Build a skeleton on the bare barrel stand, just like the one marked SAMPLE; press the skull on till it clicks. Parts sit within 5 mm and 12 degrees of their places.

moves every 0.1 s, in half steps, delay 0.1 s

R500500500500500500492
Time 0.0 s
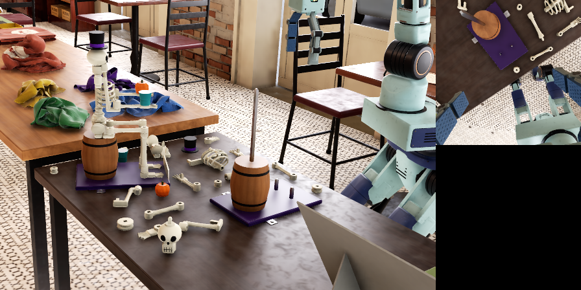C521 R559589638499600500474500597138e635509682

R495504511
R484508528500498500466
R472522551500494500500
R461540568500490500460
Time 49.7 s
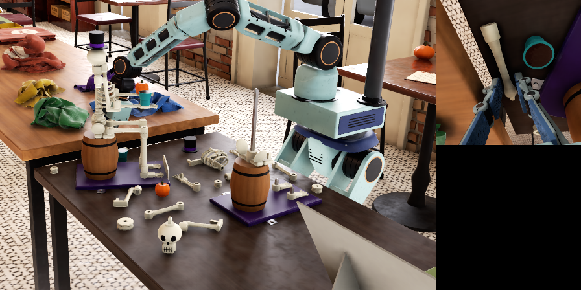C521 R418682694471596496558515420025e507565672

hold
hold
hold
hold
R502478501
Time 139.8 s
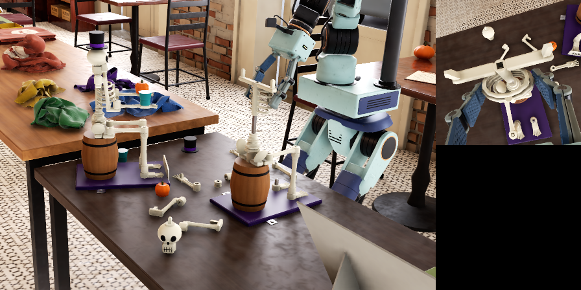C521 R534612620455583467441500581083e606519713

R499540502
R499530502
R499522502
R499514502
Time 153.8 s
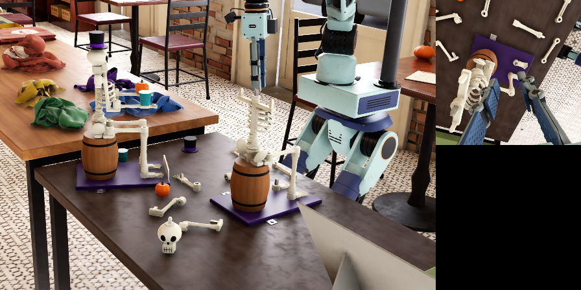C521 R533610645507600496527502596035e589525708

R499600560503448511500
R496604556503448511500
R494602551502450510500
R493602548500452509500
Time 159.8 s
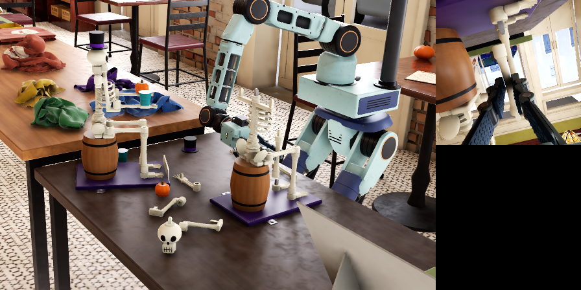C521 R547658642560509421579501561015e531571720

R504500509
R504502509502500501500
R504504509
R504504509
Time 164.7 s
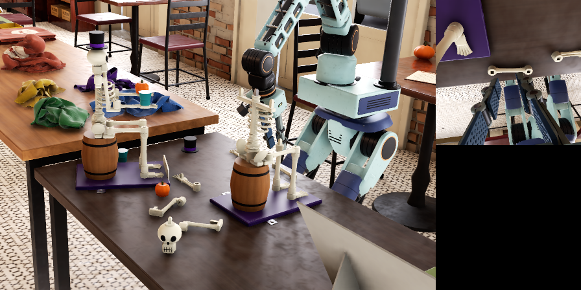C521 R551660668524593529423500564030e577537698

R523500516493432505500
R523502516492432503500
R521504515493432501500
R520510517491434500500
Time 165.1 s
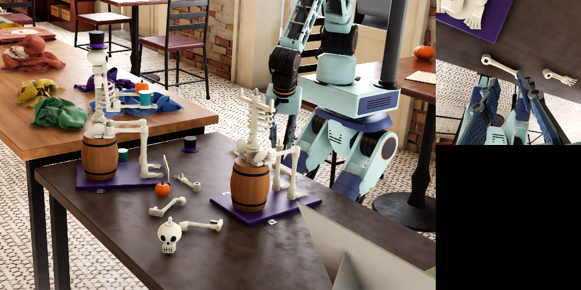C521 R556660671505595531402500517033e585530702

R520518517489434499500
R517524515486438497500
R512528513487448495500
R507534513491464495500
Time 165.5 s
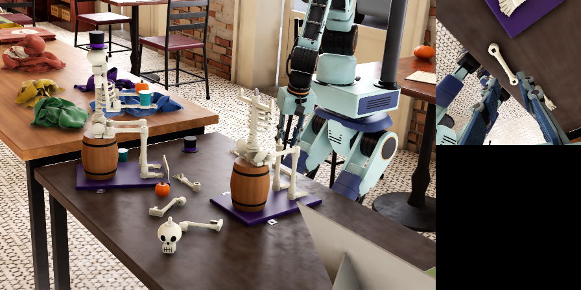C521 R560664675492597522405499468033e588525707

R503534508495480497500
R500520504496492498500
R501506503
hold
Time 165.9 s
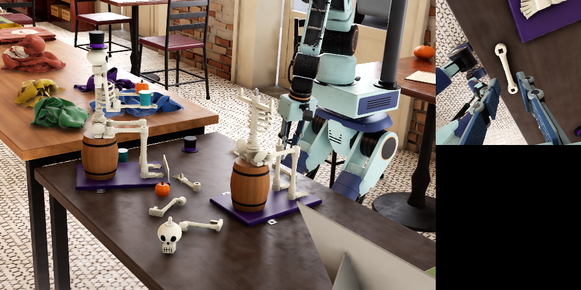C521 R561670676491598515413500451033e586526707

hold
R498520499
R497540501
R498548504
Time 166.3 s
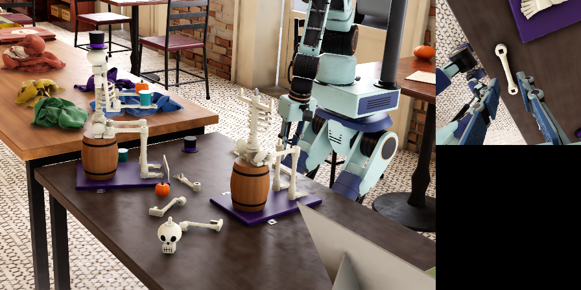C521 R561671677491599515413500451033e586527706

R497546505
R497538505
R498526504
hold
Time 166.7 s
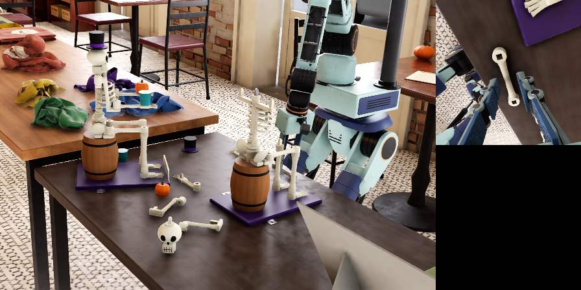C521 R560681677491598515413500451033e583533700

hold
R500500500
R500500500500500500478
hold
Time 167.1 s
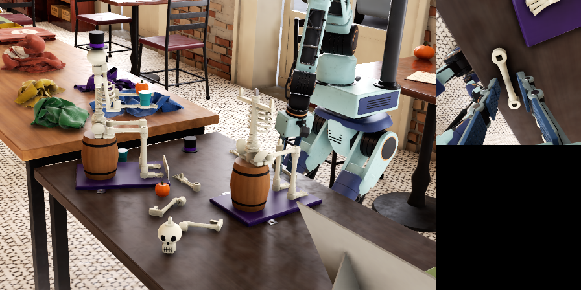C521 R560683678491599515413500451033e583533699

hold
hold
hold
hold
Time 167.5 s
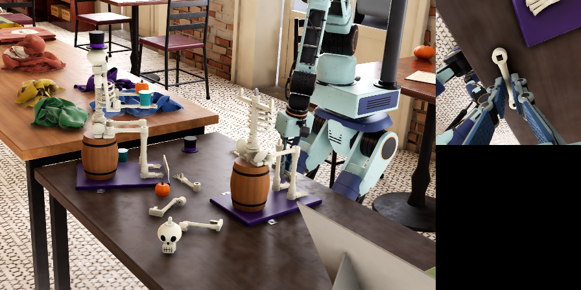C521 R560683678491599515413500451013e583533699

R500480500
R501454498500496500500
R507428490500476500500
R513416480500454500500
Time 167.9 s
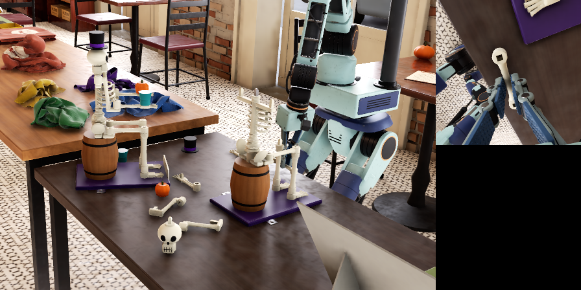C521 R561676677491599514414500448013e584530703

R516418465502440501500
R514430455503434499500
R507436447503430499500
R496442446501430498500
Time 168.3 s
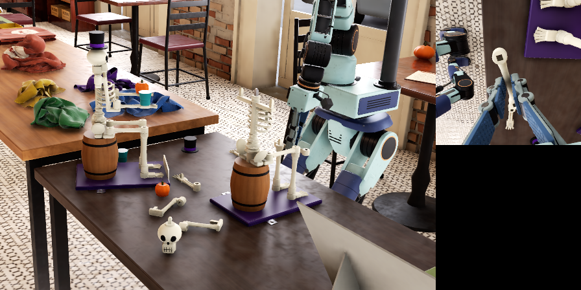C521 R564659669485598509446500416013e589521714

R486448448500430500500
R478452451500432500500e495492518
R470452449500430500500
R465454446500430500500
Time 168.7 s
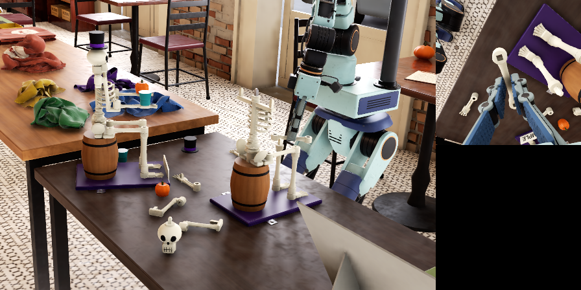C521 R560647658482598501496500400013e588518719

R458458447500434500500
R452460444500436500500
R450472443500444500500
R456486446498456499500
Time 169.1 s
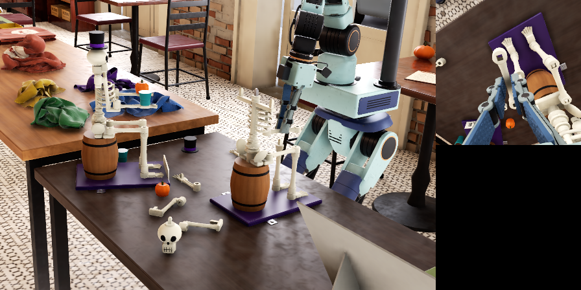C521 R551638646483598493543501410013e582519721

R469504459498474499500
R481516475500488500500
R493514487
hold
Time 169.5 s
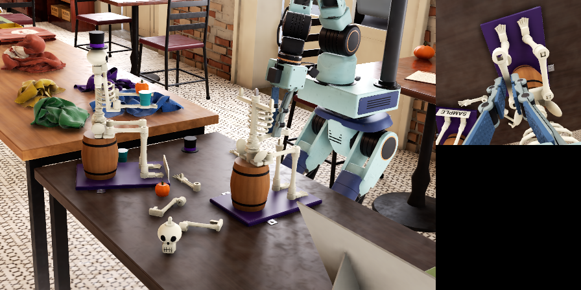C521 R545639638486599491558501419013e575524717

R500498500
hold
R499500497497500501500
R496500495
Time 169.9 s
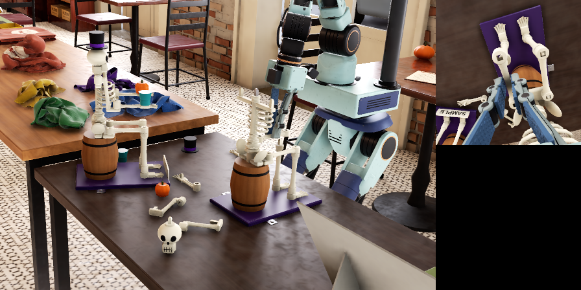C521 R545639638485598490558501419013e575524717

R494498495498500499500
R492500494496500498500
R490500493495502497500
R490500493
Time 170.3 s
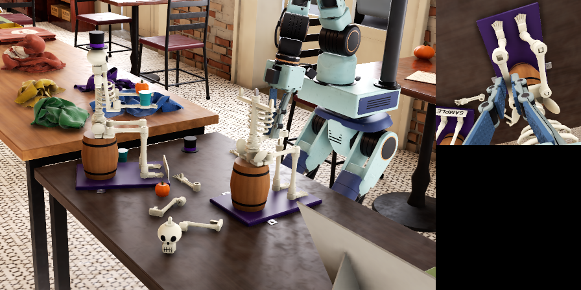C521 R543639637486598488558498419013e574524717

R491498491496500498500
R493500492
R494502495
R496506495
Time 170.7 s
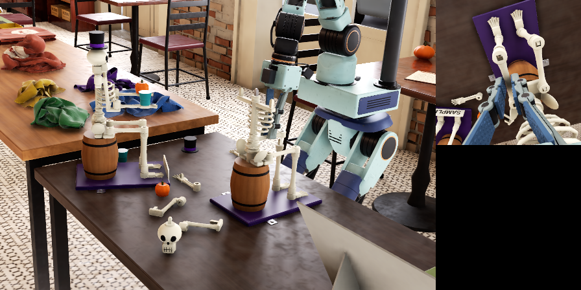C521 R542639635487598486558496418013e572525717

R498506499
R500506500
R500506500
R500508500
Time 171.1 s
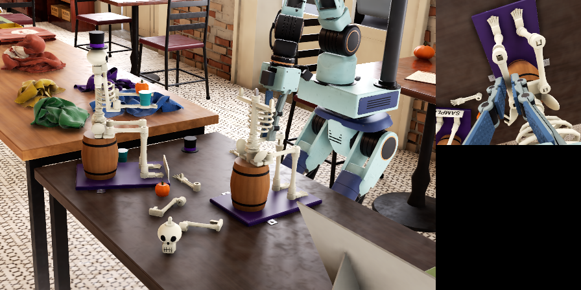C521 R541640635487598486558496418013e572526717

R500508500
R500506500
R500508500
R500508500
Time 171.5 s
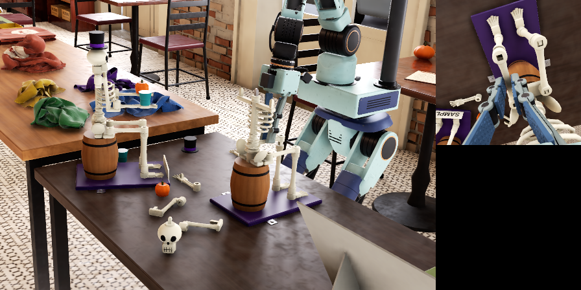C521 R541642635487598486558496418013e571526716

R500508500
R500508500
R500510500
R500510500
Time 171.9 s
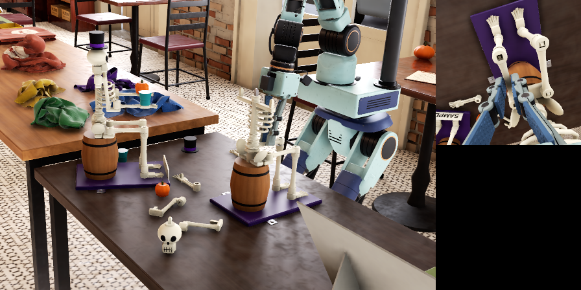C521 R541644635487598486558496418013e571527715

R500508500
hold
hold
R500504500500500500509
hold
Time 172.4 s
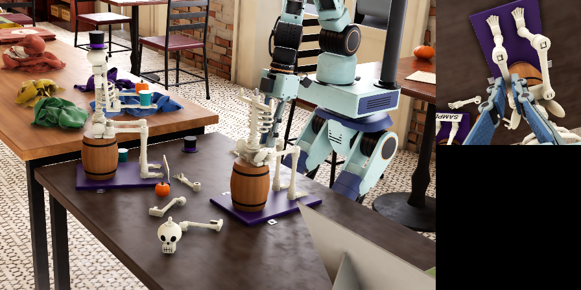C521 R541645635487598486558496418013e571527715

hold
hold
hold
hold
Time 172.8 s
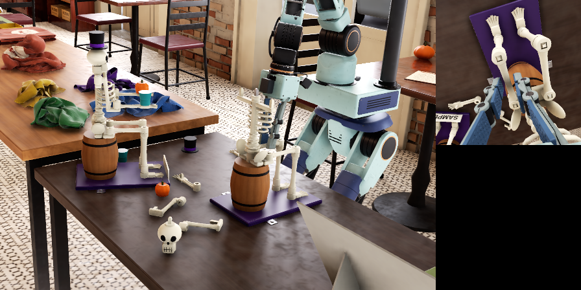C521 R541645635487598486558496419022e571528715

R503478504500502500500
R503454508500506500510
R494438520502518496500
R480438530503532495527
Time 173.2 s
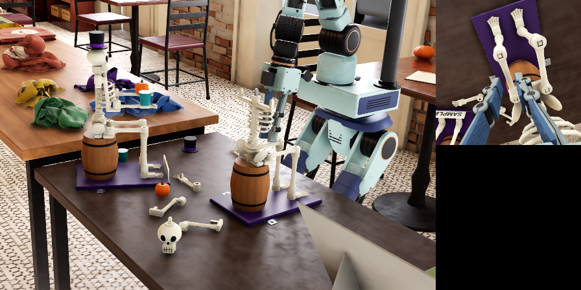C521 R541639636486598486555496417030e572525717

R455448544505550491500
R434462554505562489516
R424480551505568487500
R424492544505570487500
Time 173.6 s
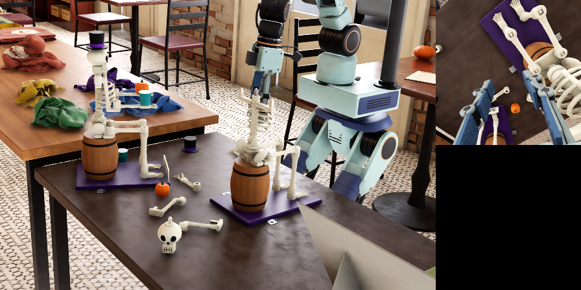C521 R531629646489599494518496402054e573522722

R426504530502570487500
R426516516501568489500
R429524502499568488500
R436530490497568487500
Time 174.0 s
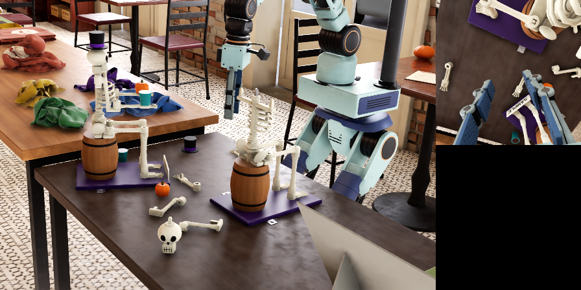C521 R514630652498600498466498406054e565528720

R439536478495570488500
R444542469493570492500
R449544463492570494500
R454544458490570493500
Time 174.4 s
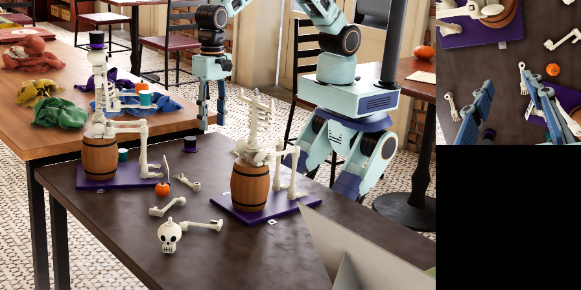C521 R502639646504600494423500436054e556539713

R457546453488568494500
R457552449488568496500
R458556445487568498500e489550465
R459562443487568498500
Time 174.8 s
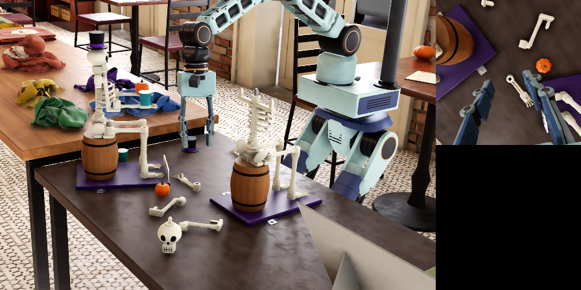C521 R492649636504599484401501483054e549551707

R460568441488564501500
R464572443489556503500
R476566454492538503500
R486548470495518502500
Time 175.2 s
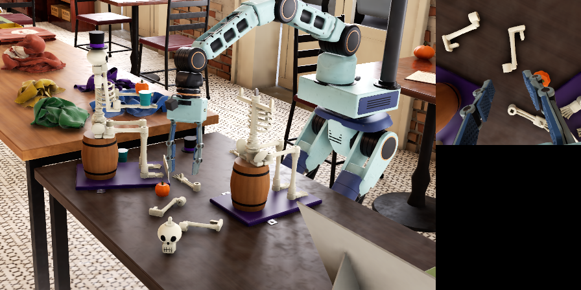C521 R484664624496597477404502527054e548565698

R494526486
R497508496
R500500500499500502500
hold
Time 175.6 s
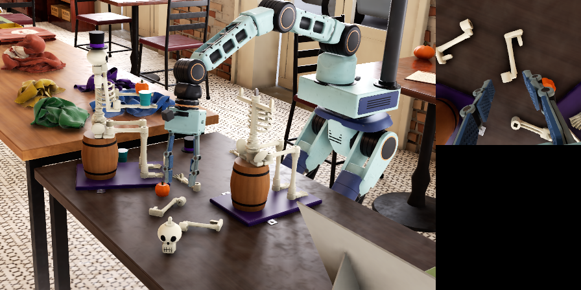C521 R483669622494597475405502532054e547572696

R500502500
R498520499
R497540496499498502500
R497548492
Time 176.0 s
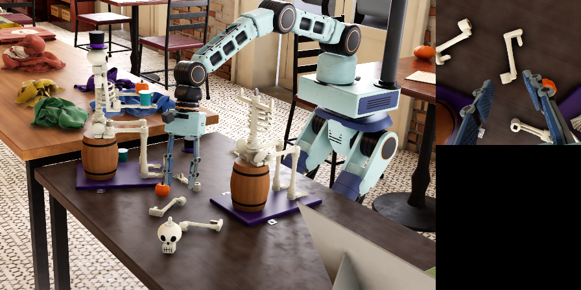C521 R483672621494597475405502532054e547573696

R498544490499498502500
R500536491
R498524495
R499512497
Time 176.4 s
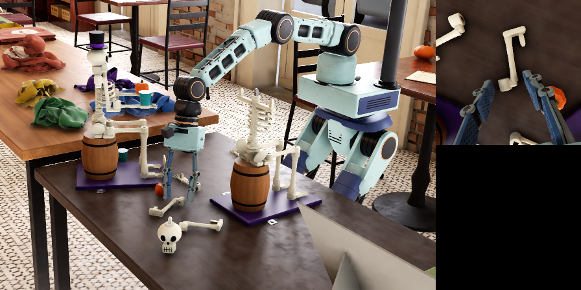C521 R483681619493597475405501530054e546580694

hold
hold
R500498500500500500480
hold
hold
